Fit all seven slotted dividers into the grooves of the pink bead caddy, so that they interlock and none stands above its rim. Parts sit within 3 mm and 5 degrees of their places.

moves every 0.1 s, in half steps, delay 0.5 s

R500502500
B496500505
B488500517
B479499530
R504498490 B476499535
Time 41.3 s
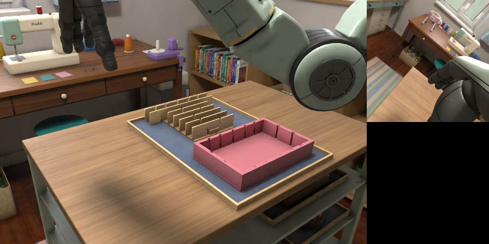C526 R463540389500600500436500577115t519487648i527625649m505626650r484626645e550540365

B480499527
B490500513
R497506514
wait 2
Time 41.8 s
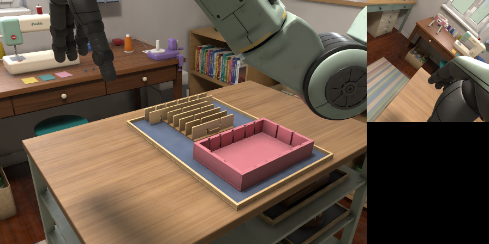C526 R465540370500600499430501571115t519487648i527625649m505626650r484626645e554539353

hold
hold
hold
hold
hold
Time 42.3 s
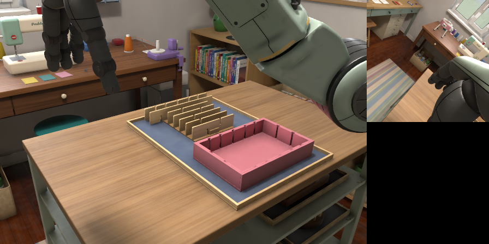C526 R466540365500600499428501570115t519487648i527625649m505626650r484626645e556540350

hold
hold
Rr500499500
Ri501500500m501500500r500479501
Ri503500500m502500500r500444487
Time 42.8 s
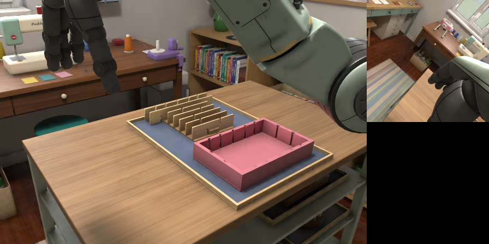C526 R466540365500600500428500570115t519487648i527625649m505626650r484626645e556540349

Rm503500500r502427452
Rr503450440
Rr502481455
Rr501499480
Rr500500492
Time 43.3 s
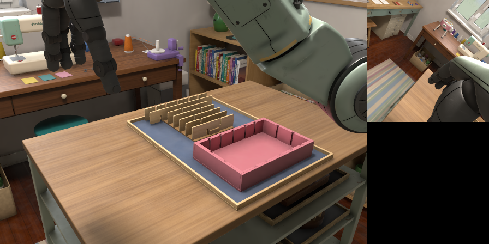C526 R466540364500600500428500570115t519487648i529625649m506626650r483599645e556540349

R500502502t500501501i500496501m500499500r500500496
R505506514t500505501i500493501m500495500
R509510530t500508501i501490500m500492500
R515520559500502500500t500510501i501490500m500490500
R522528587502504502500t500510501i500490500m500489500
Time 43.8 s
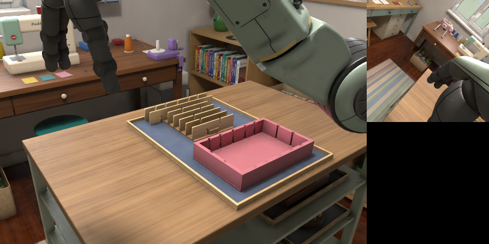C526 R466540364500600500428500570115t519487647i530625649m508626650r486549582e556540349

R527532603502504502500i500490500m500489500
R527534607500504500500t500505499i500490500m500489500
R527534609500504500500t500503498i500490500m500490500
R527534609502504502500t500506499i500489500m500490500
R529532607502504502500t500508500i500489500m500489500
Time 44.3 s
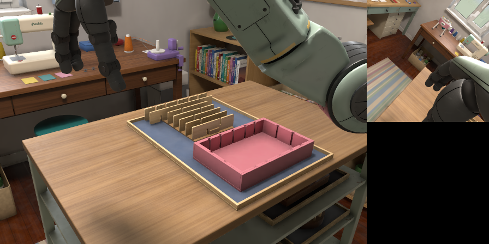C526 R469543377500600500429499571096t520498650i531611650m508614650r486548580e559543356

R529534607502504502500t500510500i500489500m500489500
R527534609502504502500t500511500i500489500m500489500
R529534609502506502500t500511500i500489500m500489500
R529534607t500510500i500489500m500489500
R527534607504504502500t500510500i500489500m500489500
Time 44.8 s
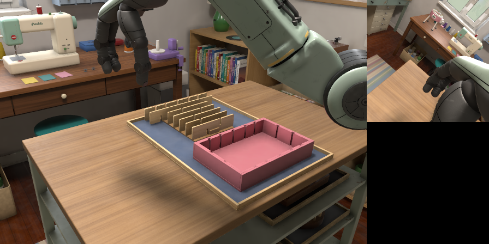C526 R477552407499600501432499573069t520508649i531593650m508597650r486548580e568548369

R527534607504504502500t500511500i500494500m500489500
R527532607502504502500t500511500i500495500m500495500
R527532609502504502500t500512500i500497500m500495500
R527532609504504502500t500511500
R527534607504506502500t500506498i499496498m500495498r500500499
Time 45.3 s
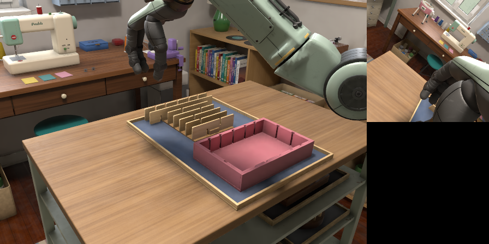C526 R484561437498600502435497576035t520524649i531576650m508579650r486548580e574550381

R527534607t500501500i500499500m500499500
R527532609502504502500t500502500i500501500
R527534609502504502500t500509498i500497499m500497499r500500499
R527540603504504502500t500501500i500501500m500501500r500500501
R522548595504504502500t500499500m500501500r500500501
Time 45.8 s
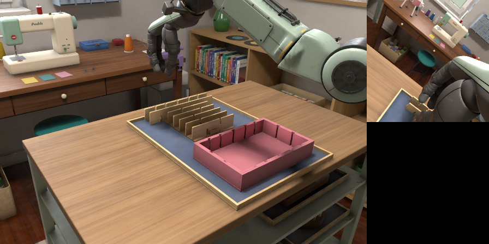C526 R492570467497600504438495578011t520540649i531570650m508570650r486548580e578547394

R515560569
R510566540
R503556516
R498536502
R498518498
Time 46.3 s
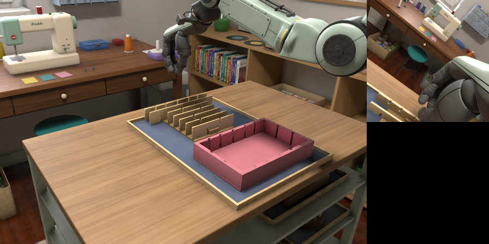C526 R499581496496600505441494580008t520543648i531570650m508570649r486548580e580539408

hold
hold
hold
hold
R498502500
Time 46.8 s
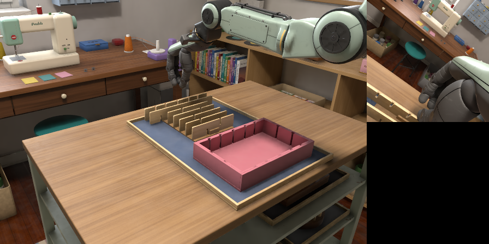C526 R501593502496600505441493580010t520542648i531570650m508570650r486548580e580537411

hold
R498502500
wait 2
R504514508
R511528518500502500500
R515540523
R515546523
R509544516
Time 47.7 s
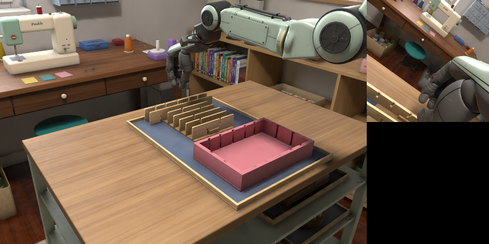C526 R500593502496600506441493580010t520542648i531570650m508570650r486548580e580536411

R502540504
R500534498
R500526500
R500514500
hold
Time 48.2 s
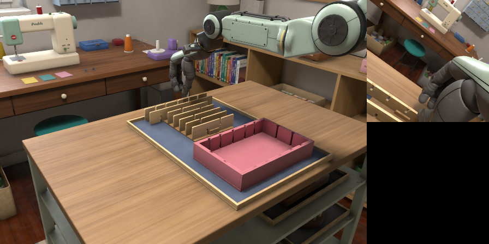C526 R503602507496600505442493581010t520542648i531571650m508570650r486548580e579532415

hold
Rt500502500i500497500m500497500
Rt500504500i500495500m500496500
Ri500495500m500495500
Rt500503500i500495500m500495500
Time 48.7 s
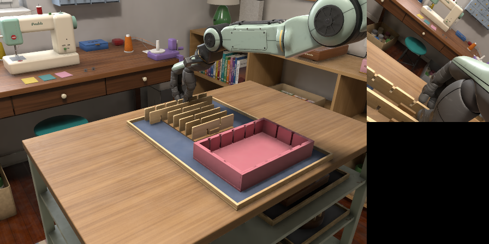C526 R504608507496600506442493581010t520542648i531571650m508570650r486548580e579530417

Rt500498500i500495500m500495500
Rt501510497i499495498m500496498r500500498
R500504500t502522492i498492496m499493495r500500496
Rt504532486i497488494m499489493
Rt503529487r500500496
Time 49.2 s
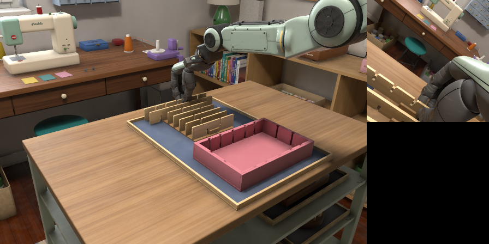C526 R504608507496600506442493581002t520545648i531566650m508566650r486548580e579530416

Ri496486494m498486493r500500497
R500500500r500500497
R500498500i497485494r500501497
R500490500
R500474500r500501497
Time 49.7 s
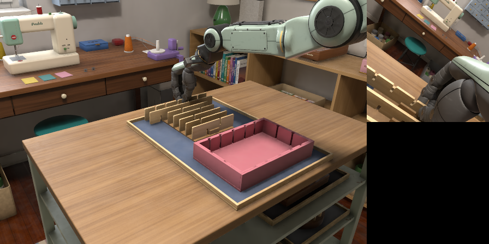C526 R504608507496600506442493581000t520547648i531564650m509565649r486548576e579530416

R502456498
R504436494t504528488r500501497
R513444481
R526470463
R538492448r500502499
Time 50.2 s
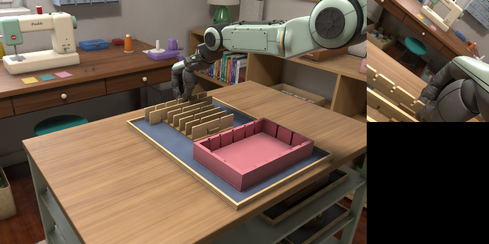C526 R504606506496600506442493581000t519547648i531564650m506564649r486549571e580532415

R540496444
R545498438
R553502428
R558504419
R564502411
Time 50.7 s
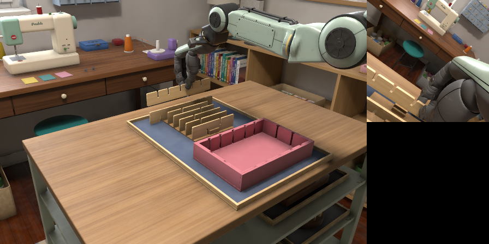C526 R508594501496600506442493581000t519547648i531564650m506564649r486550568e586544406

R570502403
R572504401
R574504399
R574504399
R574504401
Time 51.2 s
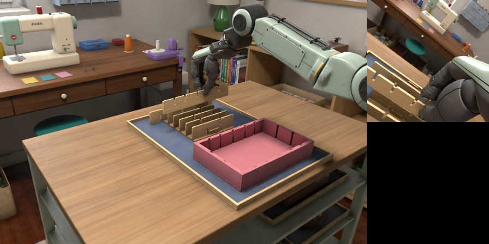C526 R522592481496600507442492581000t519547648i531564650m506564649r486552567e600560388

R572504401i496485493
R564504409
R553508428
R538512448
R519518475
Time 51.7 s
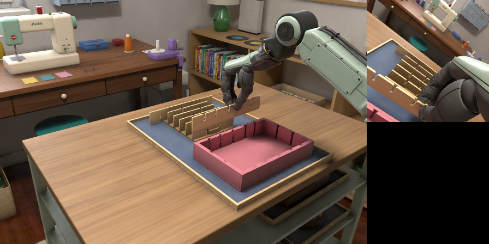C526 R542592454495600507442492581000t519547648i531564650m506564649r486552567e620569364

R504520494
R500514500
hold
hold
hold
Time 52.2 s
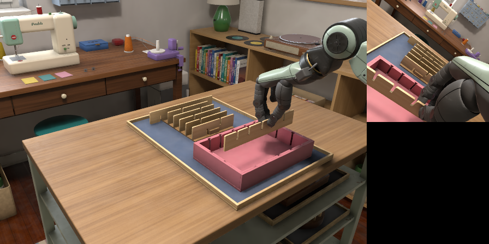C526 R557593434496600506442492581000t519547648i531564650m506564649r486552567e633570348

R500508496502500504500
R500514494506502506500
R502516496
R502514498
R500512500
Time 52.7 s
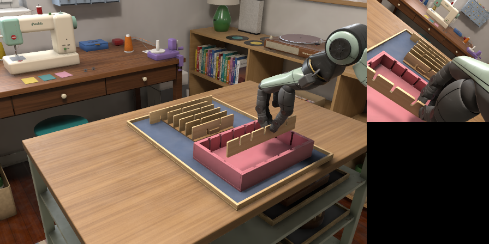C526 R557595434496600506442493581000t519547648i531564650m506564649r486552567e633570347

R498510502
Ri495484493
R500502500
hold
hold
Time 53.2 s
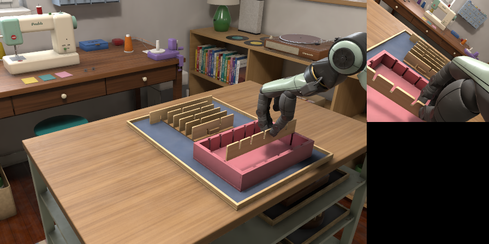C526 R557598433494599508443489581000t519547648i531564650m506564649r486552567e636569344

R500512500500500502500
R500524500
R502532500
R502536498
R500534498502500500500
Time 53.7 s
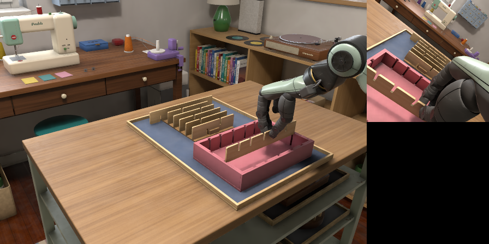C526 R557599433494599508443489581000t519547648i528564650m506564649r486552567e636569344

R500532498
R500524500
R500518500t504527488i499484493
R500512500500500500500
hold
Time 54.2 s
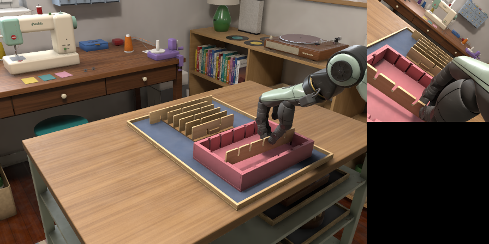C526 R557605433493599509443489581000t519547648i528564650m506564650r486552567e638569342

hold
R500510500t502521492i497488495m500490495
R500508500t501507498i499496499m500496499
R500506500t500499500i500501500m500501500
R500506500
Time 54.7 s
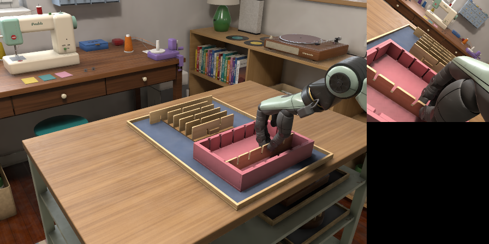C526 R557608433492599510442488581000t519547648i530564650m506564649r486552567e638569342

R500502500i500500499
R500494500t500499500i500501500m500500499
R500488500t500498500i500502500m500502500
R500486500i500502500m500503500
R500488500
R498490500i500503500r500498504
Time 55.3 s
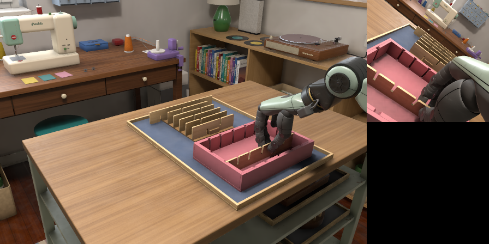C526 R557609433493599509442488581002t519545648i531566650m506566650r486552567e638569342

Rm501501500r500497508
R500500500t501499500r500497508
Rt501499501m501501500r500499507
Rm501501500
Rr500500503
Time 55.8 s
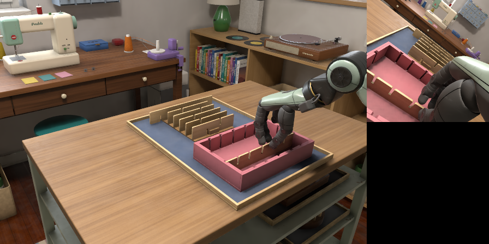C526 R557605433493599509442488581007t519543648i531568650m506569650r486551568e638569342

hold
hold
R502504500
hold
hold
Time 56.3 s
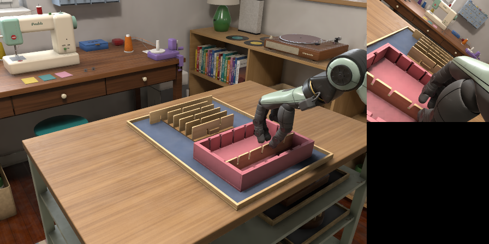C526 R557605433493599509442488581009t519542649i531570650m508571650r486549579e638569342

hold
R500498500
R500486500e498484500
R500468502e498466500
R500456502e498458502
R500450500e498460502
R498456498e498460502
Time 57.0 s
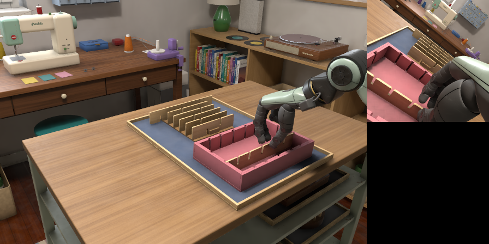C526 R557605433493599509442488581009t519542649i531570650m508571650r486549579e638569342

R498464500e500460500
R500464500e500460500
R500466500e500460498
R500478500e502462498
hold
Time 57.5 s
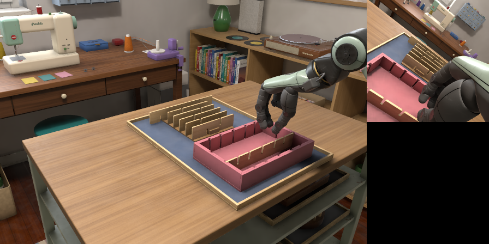C526 R557592433493599509442488581009t519542649i531570650m508571650r486549579e638559343

hold
hold
hold
hold
R492504510
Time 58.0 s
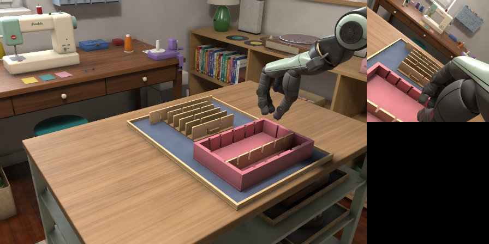C526 R557585433493599509442488581009t519542649i531570650m508571650r486549579e638549342

R481510523
R462520542498500498500
R445526561
R433530575498498498500
R429532579
R429532579498500498500
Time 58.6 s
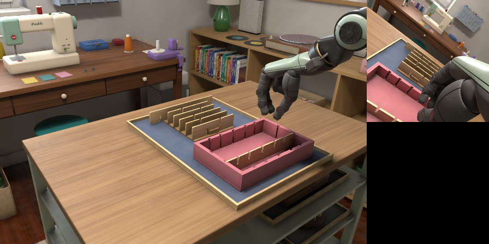C526 R556586434493599509442488581009t519542649i531570650m508571650r486549579e636550345

R433530575
R443526563500500500500
R456522550500500500500
R469514533
R483508521
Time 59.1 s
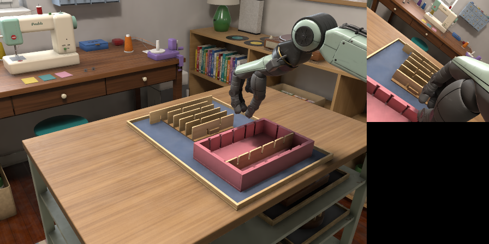C526 R539593453495600507441492581009t519542649i531570650m508571650r486549579e618549365

R492506508
hold
hold
hold
R500514500
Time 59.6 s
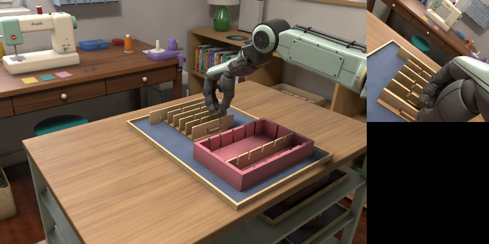C526 R527599467496600505441493581009t519542649i531570650m508571650r486549579e607545378

R502526500
R502532500
R500532500
R500528500
R500522500
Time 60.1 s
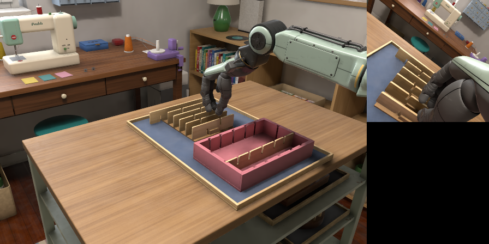C526 R526600467496600506442493581009t519542649i531570650m508571650r486549579e607545378

R500514500
hold
hold
Rm500502501
Rt500502500i500498500m500501501
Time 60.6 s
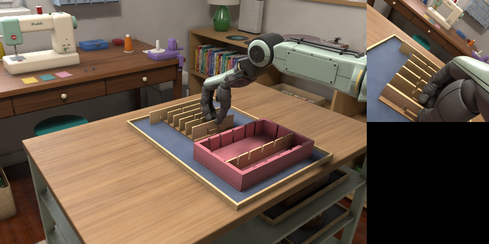C526 R526607468495600506442493581009t519542649i531570650m508569649r486549579e607545378

Rt500506500i500495500m500497501
Ri500495500
Rt500506500i500494500m500496501
Rt500506498i499497499m500498499
Rt502518493i498492496m500494496r500500498
R500506500t503528487i497487494m499489493r500500496
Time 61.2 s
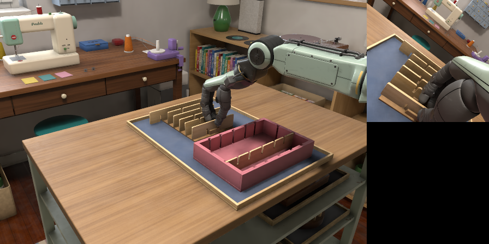C526 R526607468495600506442492581005t520544649i531568650m508568649r486549579e607545378

R500504500t504531486i497485494m499487493
R500500500i497485494r500500497
R500488500r500500497
R500470500r500500497
R500450498500496500500r500501497
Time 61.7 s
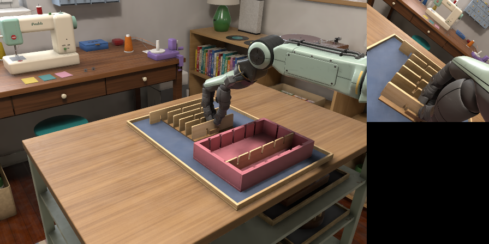C526 R526607468495600506442492581000t520548648i531566650m508566649r486549577e607545378

R502438492500492498500r500501497
R507450480500476498500
R513472467498460500500r500501497
R516490457498450500500
R516498453500442500500
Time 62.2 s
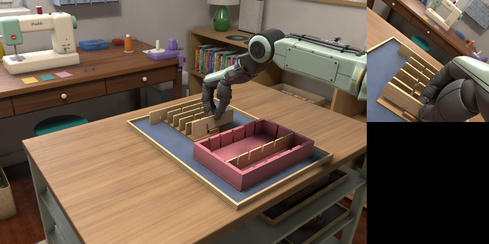C526 R526600467495600506441492580000t520548648i531565650m508566649r486549572e607545377

R516504451498440500500r500501499
R516504451498442500500
R516502451498442500500
R516502451498440500500
R516502453498440500500
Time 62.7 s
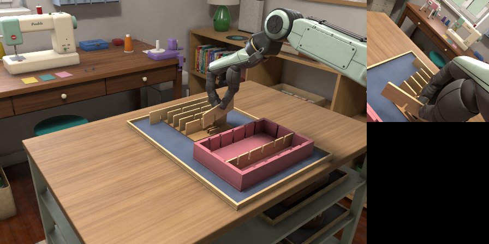C526 R529592458494600504415493552000t520548648i531565650m508566649r486551568e612547375

R516502453498442500500
R516502451498442498500
R516502451498444498500
R512502457498450500500
R510504465498456500500
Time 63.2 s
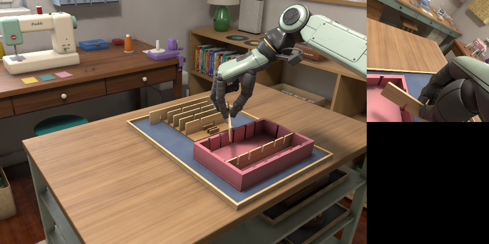C526 R534592444493600501400493499000t520548648i531565650m508566649r486551568e614546377

R509508472498466498500
R505512480498476498500
R503514488498486498500
R502516494498494500500
R500512498
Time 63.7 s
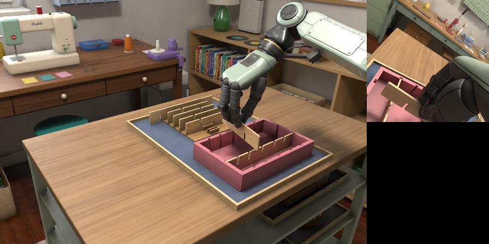C526 R538592432493600498413493452000t520548648i531565650m508566649r486551568e611545380

hold
hold
R500506502494500504500
R500510502490502508500
R502512502
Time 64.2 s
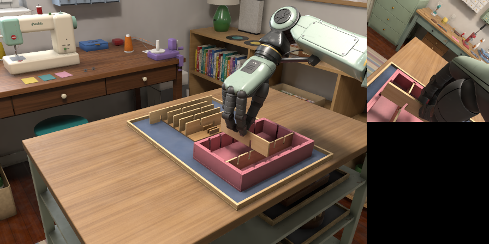C526 R539595429494600496419493442000t520548648i531565650m508566649r486551568e610545381

R502514500
R500518498
R500522498
R500524500
R500530502
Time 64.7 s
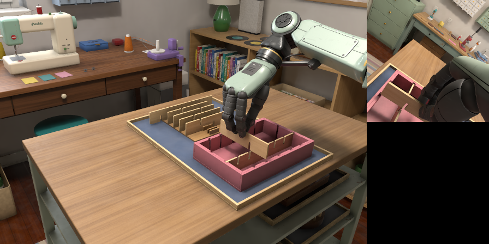C526 R539596429490599491419487443000t520548648i531565650m508566649r486551568e611544383

R500534500
R500532500
R500530500500500500500
R500528502
R500522500
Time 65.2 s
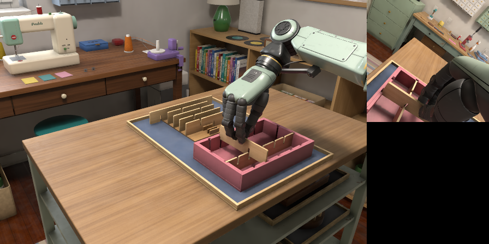C526 R539601429490599491419487443000t520549648i531565650m508566649r486551568e611544383

R500516500
R500512500
hold
hold
Rt502515495i498492497m499493497
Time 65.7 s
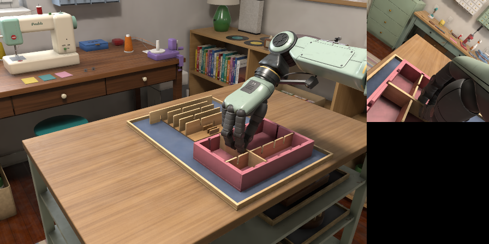C526 R538607429490599491419486443000t520549648i531565650m508566649r486551568e610544383

R500510500t499500500i500499500m500499500
R500508500t500499500i500501500m500501500
R500506500
R500500502t500500499i500501499m500501499
R500492500i500501500
R500480500t500498500i500503500m500503500
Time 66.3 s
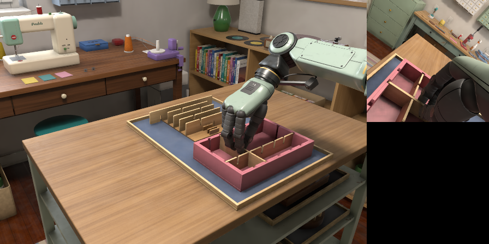C526 R539607429490599491419486443000t519548648i531566650m508566649r486551568e610544383

R498468502500502500500t500497500
R494456510498510500500m500502500r500499501
R491450520498522500500t500498500r500498506
R486466537498538498500m500499501r500497508
R480490549498550498500m500500501r500498508
